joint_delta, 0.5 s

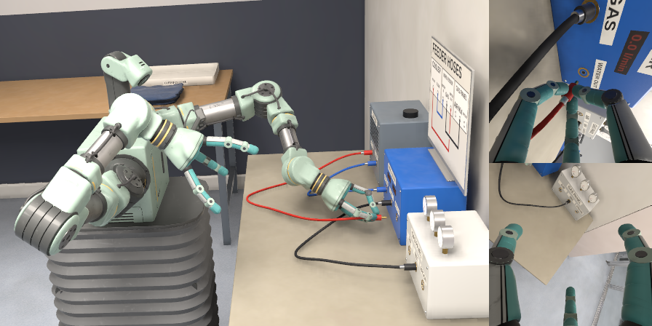R joints 40 104 19 139 -103 97 -88, 324 -352 350, 78 7 -62, 27 -94 23, 142, tips 0 -82 147, 71 41 147, -71 41 147. L joints 102 18 -126 100 32 -56 -16, 675 12 66, 83 -30 -47, 56 44 70, 10, tips 0 11 145, 13 -4 145, -13 -4 145. Torso joints 295. Base. Camera 443 -1643 880, -6 93 -36, 100 4 -6

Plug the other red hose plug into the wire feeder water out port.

Rm500500500 L498482497443512540480490t500491496i478507486m521508487 B500500500
